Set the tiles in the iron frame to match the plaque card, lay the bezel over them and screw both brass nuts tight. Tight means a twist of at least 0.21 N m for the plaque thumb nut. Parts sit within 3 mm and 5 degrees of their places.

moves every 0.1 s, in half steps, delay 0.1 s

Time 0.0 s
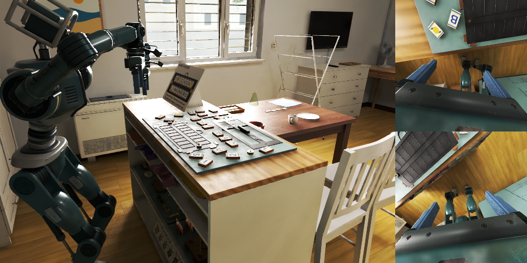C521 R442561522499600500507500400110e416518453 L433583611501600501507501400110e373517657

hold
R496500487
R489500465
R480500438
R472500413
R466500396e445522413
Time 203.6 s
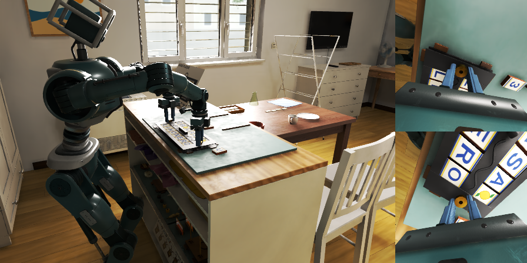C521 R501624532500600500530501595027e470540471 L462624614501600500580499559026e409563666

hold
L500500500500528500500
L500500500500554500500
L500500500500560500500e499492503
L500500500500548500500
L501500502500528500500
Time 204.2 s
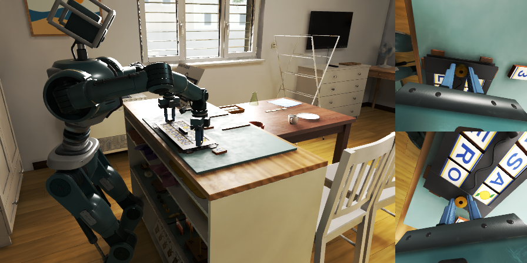C521 R501624532500600500530501595027e470540471 L462624614501600500594499534028e409563666

hold
hold
L501500502500528500500
L501500502500554500500
L500500500500556500500
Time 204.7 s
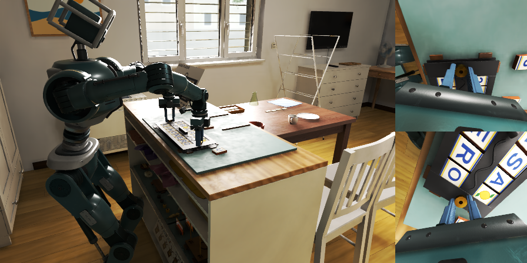C521 R501624532500600500530500595027e470540471 L462624614500600500599500515027e409563666

L500500500500544500500
L500500500500530500500
hold
hold
hold
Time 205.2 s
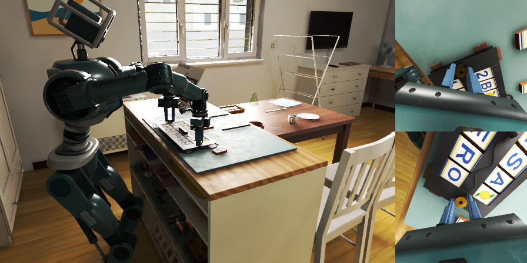C521 R501624532500600500530501595027e470540471 L462624614500600500598500482026e409563666

L500502500499528498500
L500502500499554498500
L500500500500560500500
L500500500502550499500
L500500500502528499500
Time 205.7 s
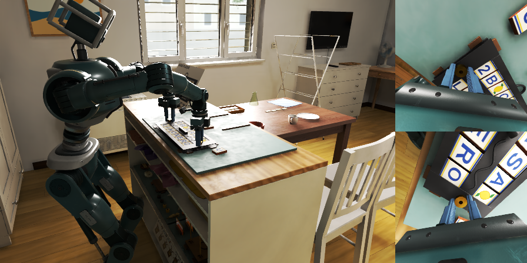C521 R501624532500600500530501595027e470540471 L462624614501600500589499455028e409563666

L500500500500510500500
hold
hold
L501500502500526500500
L501500502500552500500
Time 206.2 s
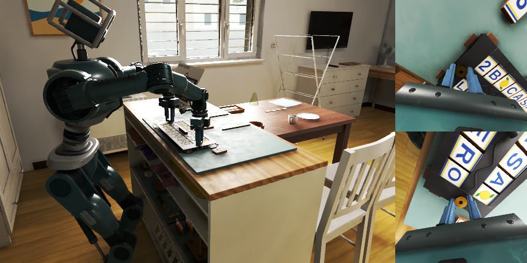C521 R501624532500600500530501595027e470540471 L462624614501600500581499442027e409563666

L500500500500556500500
L500502500500546500500
L499502498500530500500
L500500500
hold
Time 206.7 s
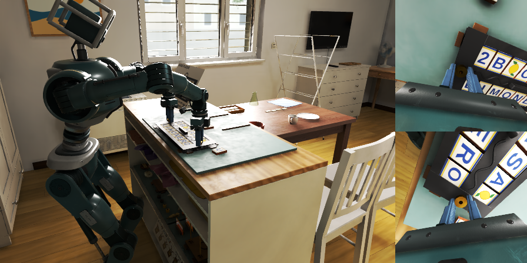C521 R501624532500600500530501595027e470540471 L462624614501600500555500416027e409563666

hold
L500500500500530500500
L500500500500556500500e502494499
L500500500500558500500
L500500500499548498500
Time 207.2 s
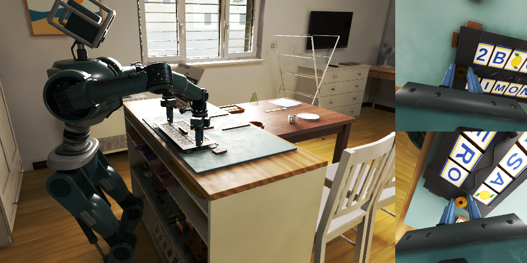C521 R501624532500600500530501595027e470540471 L462624614500600500532500405028e409562666

L500500500500528500500
L500500500500510500500
hold
hold
L500500500500526500500
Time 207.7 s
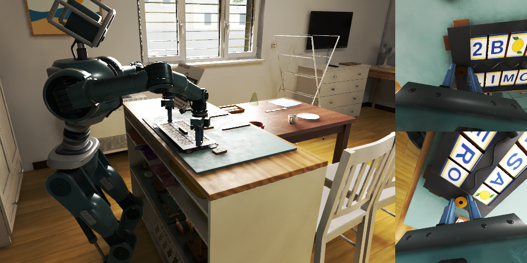C521 R501624532500600500530501595027e470540471 L462624614500600500515500401026e409562666

L500500500500552500500
L500500500500558500500
L500500500500548500500
L500502500500530500500
hold
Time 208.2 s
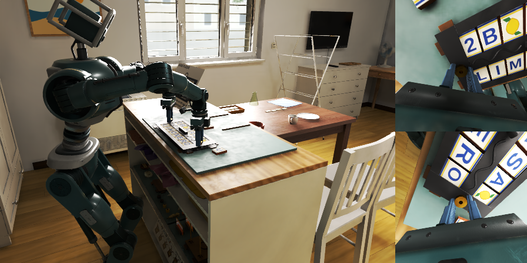C521 R501624532500600500530501595027e470540471 L462624614500600500480500402027e409562666

hold
L500500500500502500514
L500500500500502500507
hold
hold
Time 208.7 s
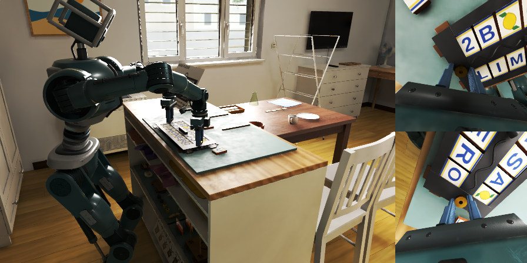C521 R501624532500600500530501595027e470540471 L462624614500600500475500403034e409562666

L501500502500494500500
L501500502500458500500
L498502501500420500500
L498502501500400500500
L500500500500398500500e501492502
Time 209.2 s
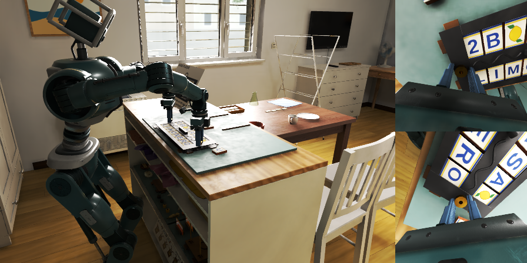C521 R501624532500600500530501595027e470540471 L462624614501600500513500401034e409563666

L500500500500398500500
L500500500500398500500
L498502501498398501500
L500500500497398499500
L500500500500398500500
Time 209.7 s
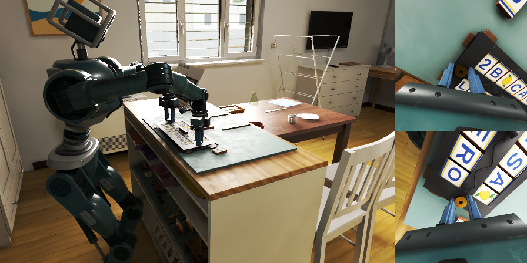C521 R501624532500600500530501595027e470540471 L462624614500600500583500444034e409562666

L500502500500396500500
L501502502500396500500
L500500500497398499500
L500500500498398501500
L500500500500402500500
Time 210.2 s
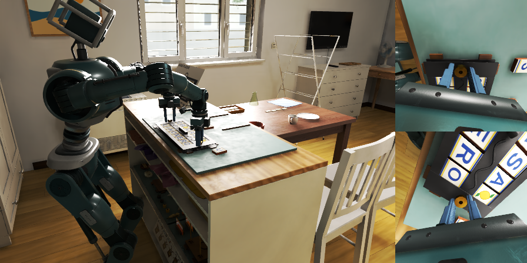C521 R501624532500600500530501595027e470540471 L462624614501600500594499534034e409563666

L500500500500426500500e504494498
L500500500500456500500
L500500500500480500500
hold
hold
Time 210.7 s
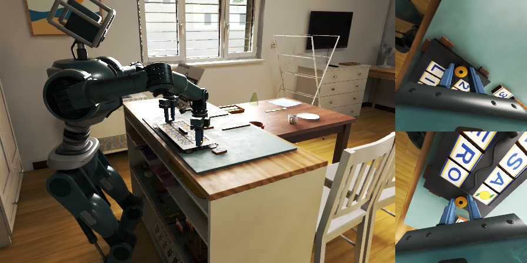C521 R501624532500600500530501595027e470540471 L462624614501600500561500580034e409563666

L500500500500500500481
hold
hold
hold
hold
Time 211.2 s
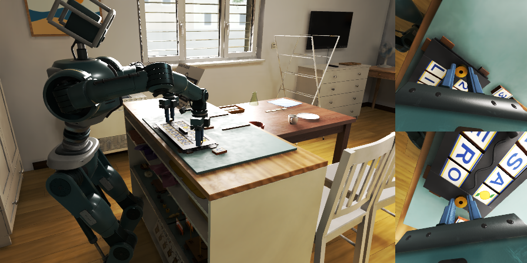C521 R501624532500600500530501595027e470540471 L462624614501600500560499580026e409563666

hold
L500500500500528500500
L500500500500554500500
L500500500500558500500
L500500500500548500500
L500500500500530500500
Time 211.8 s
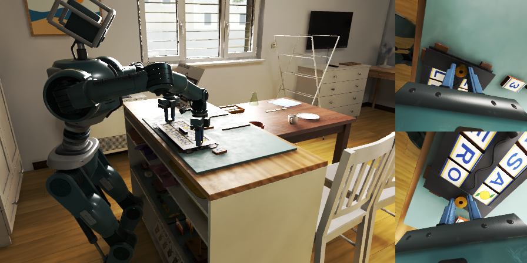C521 R501624532500600500530501595027e470540471 L462624614501600500582499557027e409563666

hold
hold
R501500502500500500514 L501500502500502500515
R501500502500500500513 L501500502500502500513
hold
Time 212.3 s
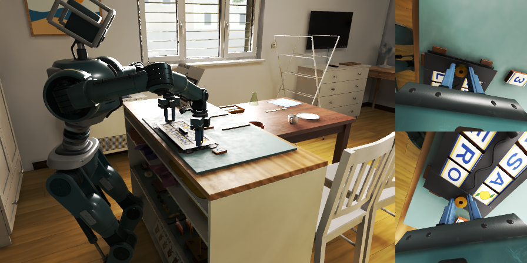C521 R501624532500600500530500595032e470540471 L462624614501600500587499549033e409563666

hold
R499496498 L499496498
R499480498 L500480500
R500456500500500500520 L500458500500500500520
R500428500 L498430501
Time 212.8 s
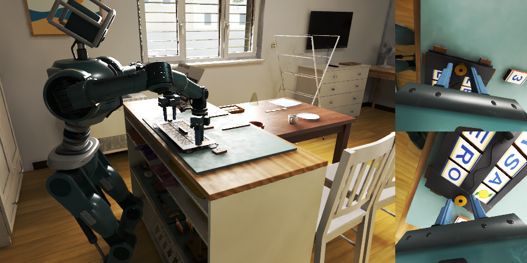C521 R501620532500600500530500595042e469538470 L462620614501600500587499549046e409562666

R499408498 L499410503
R499404498 L499404503
R498410501 L500410500
R500432500 L500432500
R500454500 L503456501
